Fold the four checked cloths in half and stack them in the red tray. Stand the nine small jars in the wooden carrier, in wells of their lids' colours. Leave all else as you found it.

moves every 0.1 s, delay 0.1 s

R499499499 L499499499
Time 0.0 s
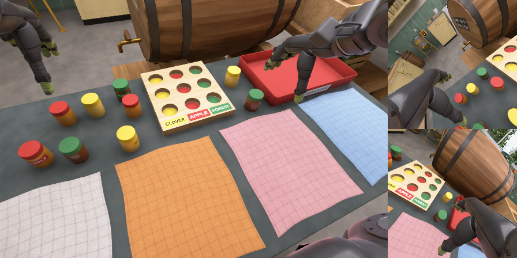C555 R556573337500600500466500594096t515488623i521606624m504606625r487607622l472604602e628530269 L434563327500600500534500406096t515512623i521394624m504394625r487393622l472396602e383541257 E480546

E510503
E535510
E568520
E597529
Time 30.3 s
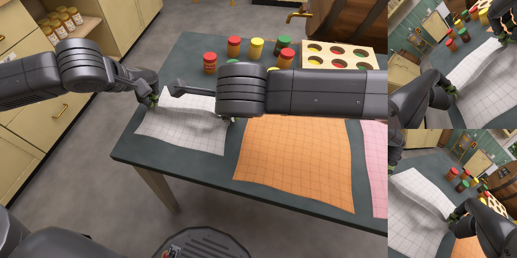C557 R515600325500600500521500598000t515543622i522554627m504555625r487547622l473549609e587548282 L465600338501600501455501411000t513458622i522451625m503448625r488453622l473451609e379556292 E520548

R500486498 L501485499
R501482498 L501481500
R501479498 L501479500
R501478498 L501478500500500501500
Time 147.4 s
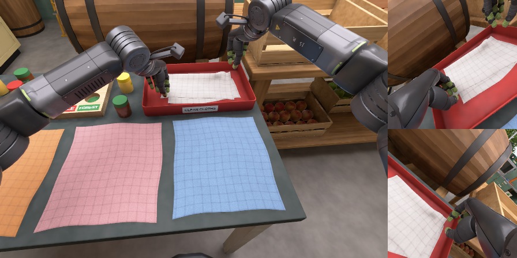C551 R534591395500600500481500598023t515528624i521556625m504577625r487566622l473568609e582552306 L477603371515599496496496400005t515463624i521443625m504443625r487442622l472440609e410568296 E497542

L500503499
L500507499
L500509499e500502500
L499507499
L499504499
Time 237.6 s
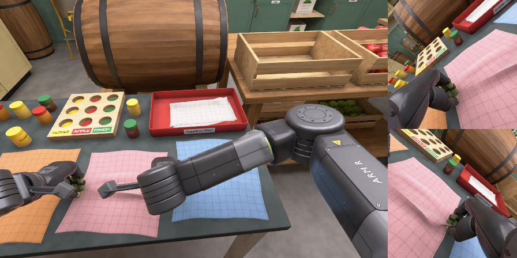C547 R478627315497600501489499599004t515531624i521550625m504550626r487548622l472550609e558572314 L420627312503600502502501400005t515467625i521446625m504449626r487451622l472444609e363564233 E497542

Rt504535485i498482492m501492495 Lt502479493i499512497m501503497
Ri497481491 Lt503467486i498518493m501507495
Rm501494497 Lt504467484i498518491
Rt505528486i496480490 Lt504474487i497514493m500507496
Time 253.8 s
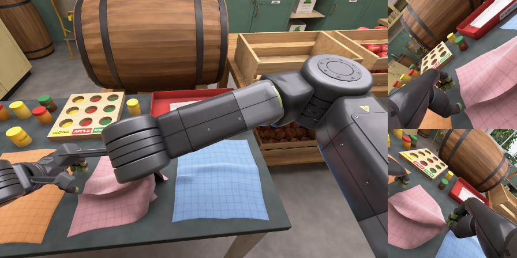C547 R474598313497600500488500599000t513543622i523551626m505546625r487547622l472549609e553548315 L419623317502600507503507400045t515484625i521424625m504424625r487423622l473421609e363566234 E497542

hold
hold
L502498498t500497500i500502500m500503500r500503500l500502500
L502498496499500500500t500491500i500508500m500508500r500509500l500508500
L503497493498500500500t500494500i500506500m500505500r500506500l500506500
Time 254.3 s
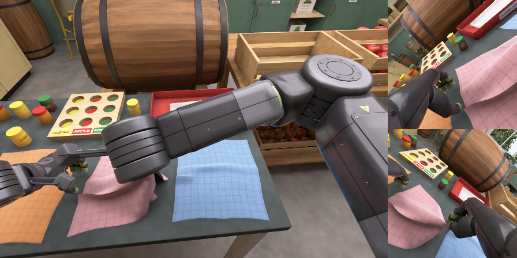C547 R474598313497600500488500599000t513543622i523551626m505546625r487547622l472549609e553548315 L420623317502600507503507400044t515483625i521424625m504424625r487423622l473421609e363565234 E497542

L504496492498500500500t501491498m500502499r500505500l500506500
L505496491498500500500t500499500i500501500m500502500r500503500l500501500
L505497491497500500500t500497500i500504500m500504500r500505500l500505500
L504497492497500500500
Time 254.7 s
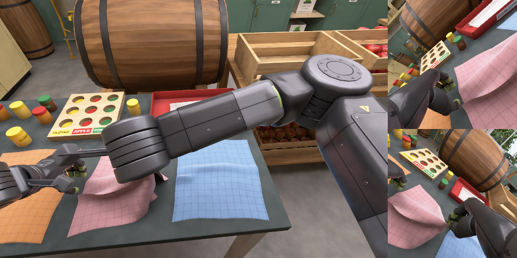C547 R474598313497600500488500599000t513543622i523551626m505546625r487547622l472549609e553548315 L421622313502600504503504400030t515475624i521430625m504430625r487432622l472428609e363564233 E497542

L503497494498500500500t500496500i500504500m500504500
L503497495498500500500t501490498i500505499
L503498496t500499500i500501500
Lt500494499i500503500m500502500
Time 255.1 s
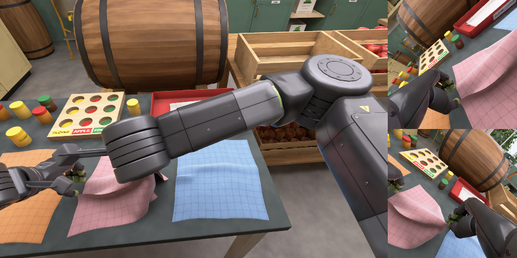C547 R474598313497600500488500599000t513543622i523551626m505546625r487547622l472549609e553548315 L422622311502600501503501400021t515470624i521435625m504435625r487435622l472432609e363564233 E497542

Lt501487496i500508498m500504499
L501499499t500502501i500499500m500499500
Lm500498501
Lm500498501
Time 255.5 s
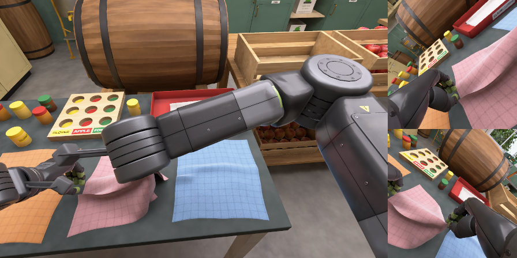C547 R474598313497600500488500599000t513543622i523551626m505546625r487547622l472549609e553548315 L422621310502600500503500400007t516461622i521441624m504437625r487435622l472432609e363564233 E497542

L501499500
L502499502
L503500504
L504501506
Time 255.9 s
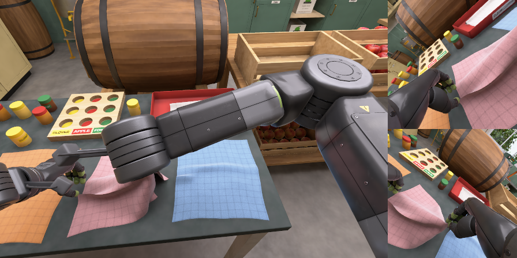C547 R474598313497600500488500599000t513543622i523551626m505546625r487547622l472549609e553548315 L422621311502600500503500400020t515470625i521435625m504435626r487435622l472432609e363564234 E497542

L505502507
L504502507
L504504505
L502506502
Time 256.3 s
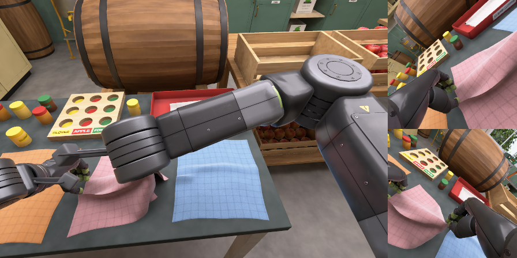C547 R474598313497600500488500599000t513543622i523551626m505546625r487547622l472549609e553548315 L424623313502600500503500400020t515470625i521435625m504435626r487435622l472432609e364568236 E497542

L502507499
L501507498
L501506496
L501504493
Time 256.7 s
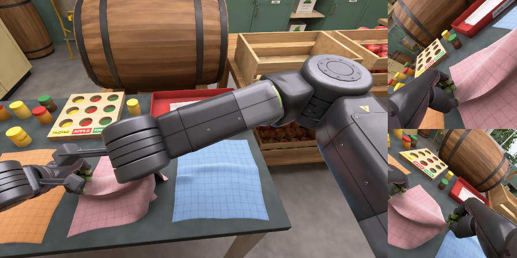C547 R474598313497600500488500599000t513543622i523551626m505546625r487547622l472549609e553548315 L424626314502600500503500400020t515470625i521435625m504435626r487435622l472432609e364570237 E497542

L502501491
L502500491
L502500492
L501502494
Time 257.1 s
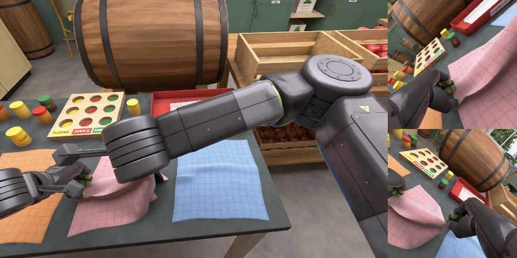C547 R474598313497600500488500599000t513543622i523551626m505546625r487547622l472549609e553548315 L424627311502600500503500400020t515470625i521435625m504435626r487435622l472432609e364568235 E497542

L501503497501500500500
L501503499
hold
Lt500501500
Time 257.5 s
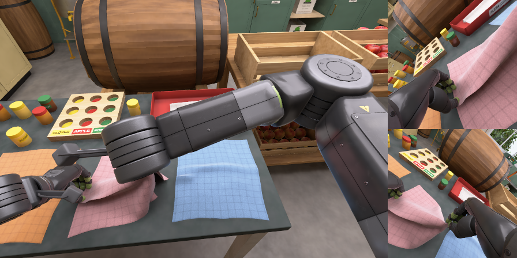C547 R474598313497600500488500599000t513543622i523551626m505546625r487547622l472549609e553548315 L424628310502600501503501400020t515470624i521435625m504435626r487435622l472432609e363567235 E497542

Lt500502500
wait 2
Li500500501
hold
R501497500 Lt500502501
R501496500
R501494500
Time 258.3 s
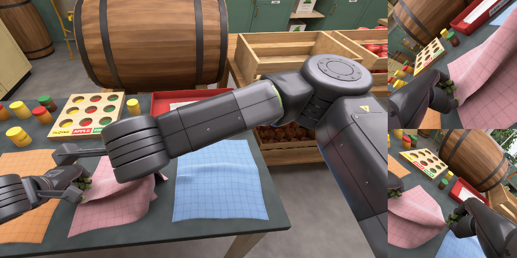C547 R474598313497600500488500599000t513543622i523551626m505546625r487547622l472549609e553548315 L424628310503600501503501400020t515471624i521436626m504435625r487435622l472432609e363567235 E497542

R502492500 Li500499500
R502491500
R502491500
R502492500 Lt499503500
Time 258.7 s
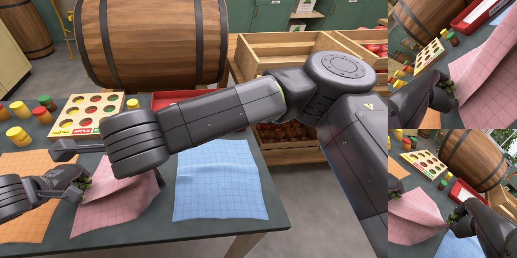C547 R474595313497600500488500599000t514543622i523551626m505546625r487547622l472549609e553546315 L424627310503600501503501400020t516470624i521436626m504435625r487435622l472432609e363567235 E497542

R502493501 L500503499
R503494501
R503495500 Lt498503501i500499500
R503496500
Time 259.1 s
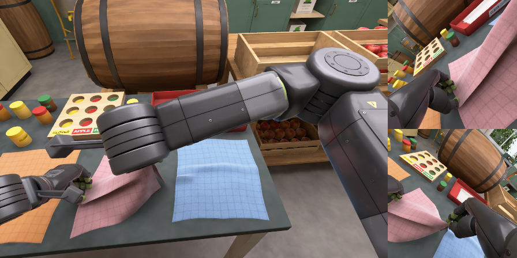C547 R474593313497600500488500599000t514544622i523551626m505546625r487547622l472549609e553545315 L424628310503600501503501400020t516470624i521436625m504435626r487435622l472432609e364567235 E497542

Lt498504501
hold
Lt497504501
Li500498500
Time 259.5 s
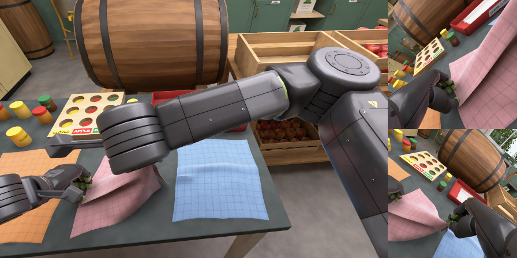C547 R474593313497600500488500599000t514544622i523551626m505546625r487547622l472549609e553545315 L424627310503600501503501400020t516470624i521436625m504435625r487435622l472432609e364567235 E497542

L500503499
Lt497504501
Lt496504500i500501500
hold
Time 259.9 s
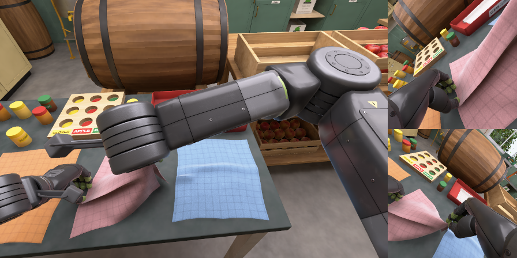C547 R474593313497600500488500599000t514544622i523551626m505546625r487547622l472549609e553545315 L424627310503600501503501400021t516471625i521434625m504435626r487435622l472432609e364567235 E497542

Lt496505500
hold
hold
Lt496504501
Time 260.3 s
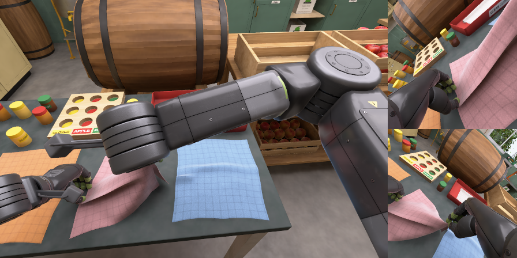C547 R474593313497600500488500599000t514544622i523551626m505546625r487547622l472549609e553545314 L424627310503600501503501400021t516471624i521435625m504435626r487435622l472432609e364567235 E497542

hold
Lt495504501
R502500500
R501504500
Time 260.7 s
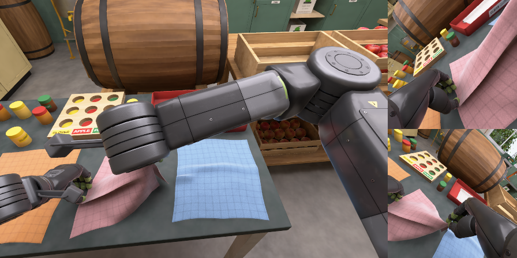C547 R474593313497600500488500599000t514544622i523551626m505546625r487547622l472549609e553545315 L424627310503600501503501400021t516471624i521435625m504435626r487435622l472432609e363567235 E497542

R500508499
R499512499
R498514498
R498515498
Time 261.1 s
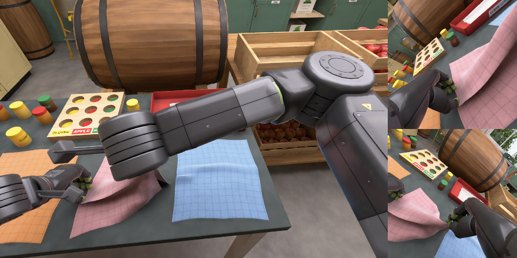C547 R473597313497600500488500599000t514544622i523551626m505546625r487547622l472549609e552546315 L424628310503600501503501400021t515471624i521435625m504435625r487435622l472432609e363567235 E497542

R498513498
R498511498
R498507499
R499505499
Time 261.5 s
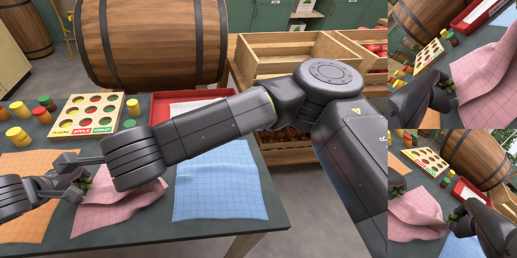C547 R472602312497600500488500599000t513544622i523551626m505546625r487547622l472549609e551549315 L424628310503600501503501400021t515471624i521435625m504435626r487435622l472432609e363567235 E497542

hold
hold
R501500500
hold
hold
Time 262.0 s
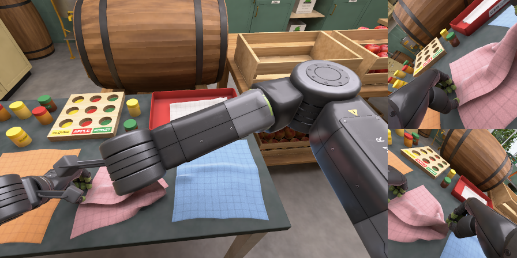C547 R472604312497600500488500599000t513544622i523551626m505546625r487547622l472549609e550550315 L424628310503600501503501400021t515471624i521435625m504435626r487435622l472432609e363567235 E497542

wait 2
L499501499
L500499499
L502498498499500500500
L505497498t497503501
L509497499t499501501
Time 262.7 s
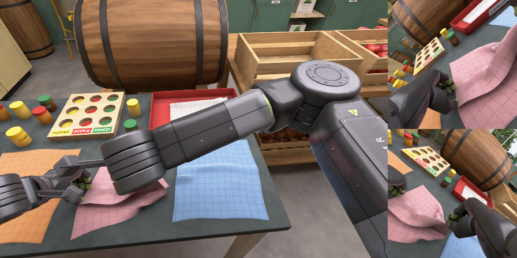C547 R472604312497600500488500599000t513544622i523551626m505546625r487547622l472549609e551550315 L425627309503600500504500400024t512474625i521435625m504435626r487435622l472432609e364567234 E497542

L510497499t502498500
L510498499t504497499
L509500499t504497499
L507502499e501502505
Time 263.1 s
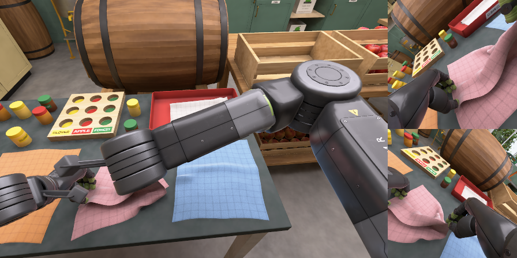C547 R472604312497600500488500599000t513544622i523551626m505546625r487547622l472549609e551550315 L428627309503600500503500400022t514472625i521435625m504435626r487435622l472432609e364571237 E497542

L504503499e500500502
L502503499501500500500
L502504499
hold
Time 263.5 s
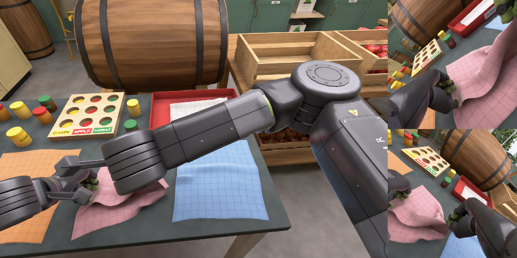C547 R472604312497600500488500599000t513544622i523551626m505546625r487547622l472549609e551550315 L429628309503600501503501400021t515472624i521435625m504436625r487435622l472432609e365571238 E497542

Lm500499500
Lt501499500
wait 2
L501502500
L501501499t502499500
L501499499499501500500
L502498497
L502500497500500500500
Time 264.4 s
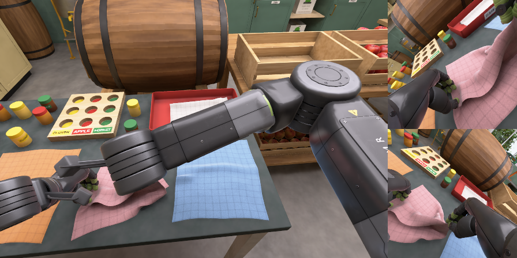C547 R472604312497600500488500599000t513544622i523551626m505546625r487547622l472549609e551550315 L429628309503600501503500400021t515471624i521435625m504435625r487435622l472432609e364571238 E497542

L502501496t500501500
L501502497
L501503498t499501500m500501500
L501503498500500500500m500502500
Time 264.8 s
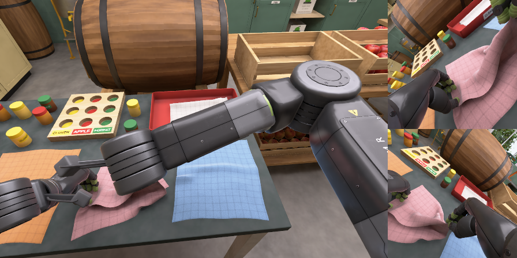C547 R472604312497600500488500599000t513544622i523551626m505546625r487547622l472549609e551550315 L429628308503600501503501400021t516470624i521435625m504434625r487435622l472432609e364571237 E497542

hold
Lt499502500m500502500
Lt499502501m500503500
hold
R501498499 Lm500501500r500502500l500502500
R502496499 Lt500496499i500503499m500502499r500506500l500506500
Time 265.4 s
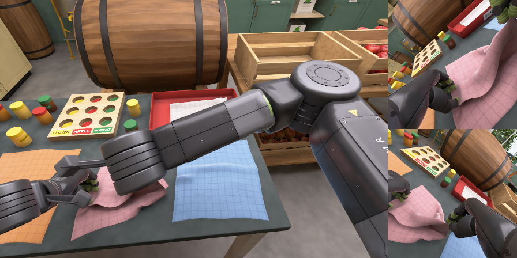C547 R472604312497600500488500599000t513544622i523551626m505546625r487547622l472549609e551550315 L429628308503600502503502400020t515470624i521435625m504434626r487435622l472432609e364571237 E497542

R504493499 Lt500493498i500505499m500503499l500506500
R505491500 Lt500496499i500503500
R506490500 Lt500498499m500502500
R506490499 Lt500501500i500499500
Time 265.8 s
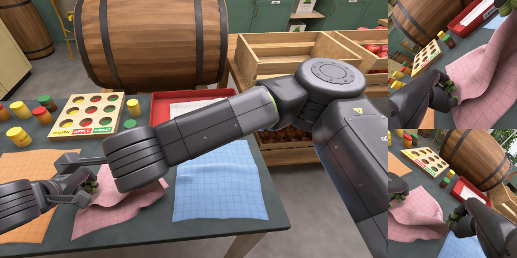C547 R473601312497600500488500599000t513544622i523551626m505546625r487547622l472549609e552549315 L429628308503600502503502400015t515466623i521439625m504435625r487441622l472438609e364571237 E497542

R505491498 Lr500501500l500501500
R505492499 Lt500502500i500498500
R504493499 Lt500502501
R503494499
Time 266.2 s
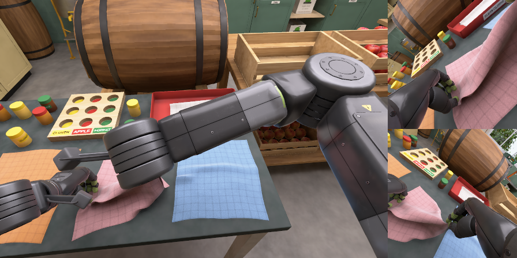C547 R475598312497600500488500599000t513544622i523551626m505546625r487547622l472549609e553547315 L429628308503600502503502400016t515467623i521438625m504435625r487441622l472439609e364571237 E497542

R502496499
hold
Lt500503501
R501499500
Li500499501
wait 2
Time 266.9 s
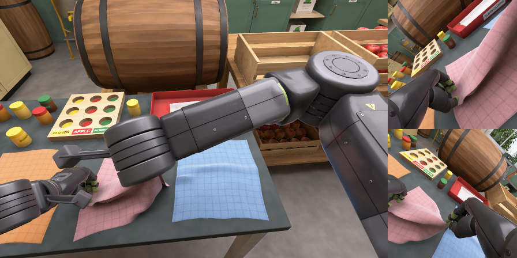C547 R475597311497600500488500599000t513544622i523551626m505546625r487547622l472549609e554546315 L429628308503600502503502400016t515467624i521438625m504435625r487442622l472440609e364571237 E497542

Lt500502500l500501500
Lr500501500
R502496500
R503493500
R503492500
R503493499e501491499
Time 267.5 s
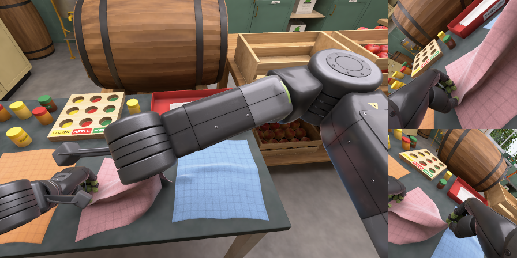C547 R476595312497600500488500599000t514544622i523551626m505546625r487547622l472549609e555545315 L429628308503600502503502400016t515468623i521438625m504435625r487442622l472440609e364571237 E497542

R502495499
hold
hold
R502498500
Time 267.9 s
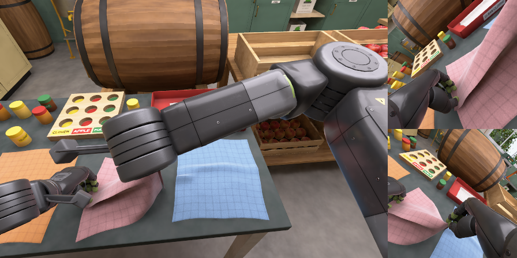C547 R476594311497600500488500599000t514544622i523551626m505546625r487547622l472549609e555543314 L430627308503600502503502400016t516468623i521438625m504435625r487442622l472440609e364570237 E497542

hold
hold
hold
hold
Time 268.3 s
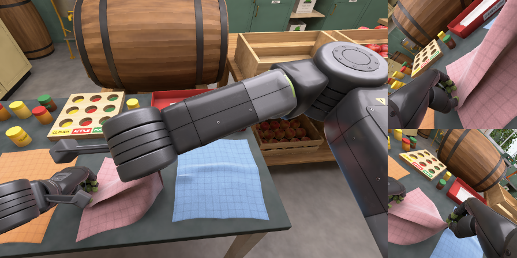C547 R476594311497600500488500599000t514544622i523551626m505546625r487547622l472549609e555543314 L430627308503600502503502400016t516468623i521438625m504435625r487442622l472440609e364570237 E497542

hold
hold
hold
hold
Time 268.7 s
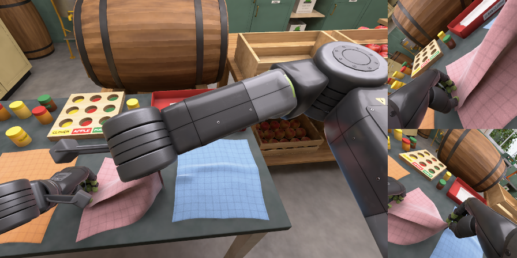C547 R476594311497600500488500599000t514544622i523551626m505546625r487547622l472549609e555543314 L430627308503600502503502400016t516468623i521438625m504435625r487442622l472440609e364570237 E497542

hold
hold
hold
hold
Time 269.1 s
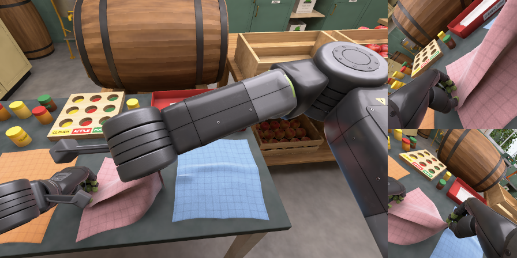C547 R476594311497600500488500599000t514544622i523551626m505546625r487547622l472549609e555543314 L430627308503600502503502400016t516468623i521438625m504435625r487442622l472440609e364570237 E497542

Lt499499500i500501500m500502500
Lt500489497i500506498m501505499
Lt502479493i499511496m501508498
Lt503473488i499515494m501509497
Lm500508497
Lt502486493i500511496r500501500l500501500
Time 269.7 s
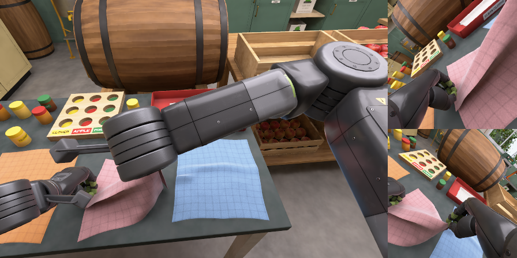C547 R476594311497600500488500599000t514544622i523551626m505546625r487547622l472549609e555543314 L430628308503600502503502400000t516452619i521444623m504441624r487442622l472440609e364571237 E497542

Lt503487494i499512496m500503499r500502500l500502500
Lt503487494i499513496m500503500r500502500
L501500499t500510506i500499502m500499503r500505500l500505500
Lt500509506i500501502m500500503r500506500l500506500
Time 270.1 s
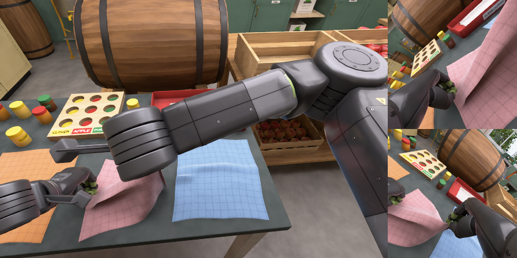C547 R476594311497600500488500599000t514544622i523551626m505546625r487547622l472549609e555543314 L430628308503600502503501400000t515450618i521444624m504445623r487444622l472442609e364571237 E497542

Lt500506505i500502501m500502502r500506500l501506500
R501499500 Lt500500502i500504501m500504501r500506499l501506500
L500502499t500496500i500506499m500505500
Lt500495500i500507499m500506500
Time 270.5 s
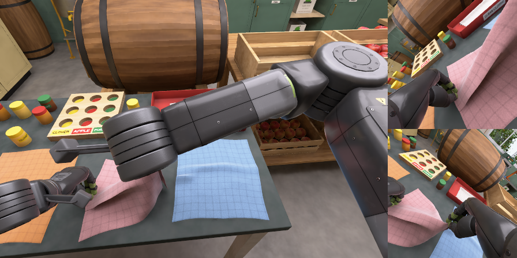C547 R476594311497600500488500599000t514544622i523551626m505546625r487547622l472549609e555543314 L430627308503600502503502400000t515458625i521446626m504446626r487451622l472449610e364570237 E497542

L501499500500500500500t501493498m500503499
Lt502481492i499513496m500506497
Lt504467485i498521491m501510495
Lt505465483i497522490m501510495
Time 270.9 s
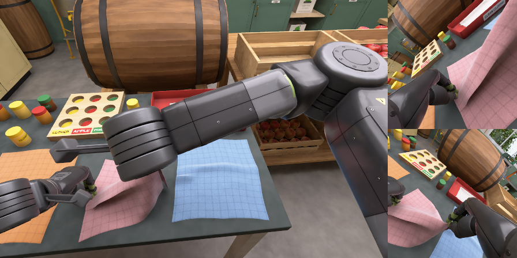C547 R476594311497600500488500599000t514544622i523551626m505546625r487547622l472549609e555543314 L430627308503600502503502400000t515456625i521448626m504450626r487453621l473452609e364570237 E497542

Lt505467484
Lm500510495
Lm500511495
hold
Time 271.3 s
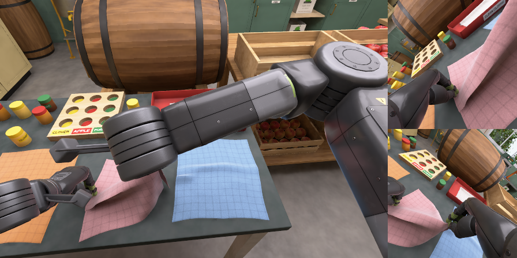C547 R476594311497600500488500599000t514544622i523551626m505546625r487547622l472549609e555543314 L430627308503600502503502400000t514452624i523449626m504450626r487453621l473452609e364570237 E497542

Lt505469484
Lt506469484
hold
Lt506469484
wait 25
R501500499 L501497499
R500501499 L501494499
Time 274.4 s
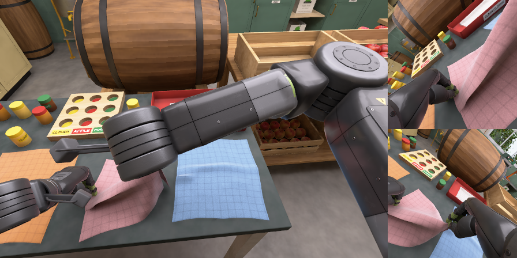C547 R476594311497600500488500599000t514544622i523551626m505546625r487547622l472549609e555543314 L430627308503600502503502400000t513450624i523450626m503451626r487453621l473452609e364570237 E497542

R500501499 L500491499499499498500
R499501500 L500489499499499497500
R499502499 L501490499499499497500
R499502499 L502492499500499497500
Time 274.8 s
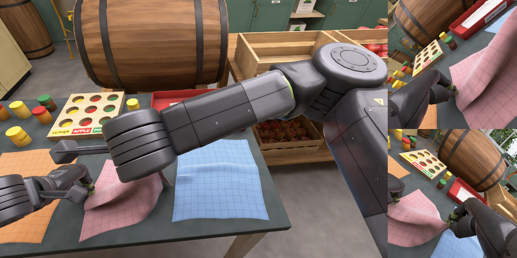C547 R476594311497600500488500599000t513544622i523551626m505546625r487547622l472549609e555543314 L430624307506600501504501400000t513450624i523450626m503451626r487453621l473452609e364568236 E497542

R500502499 L502494499500499496500
R500502499 L501495498500499496500t502506501i498500500m501499500r500496500l500496500
R499502499 L502495498500499496500t501507500i499500500m501498500
R499502499 L502495498500499496500i499500500m500498500l500496500
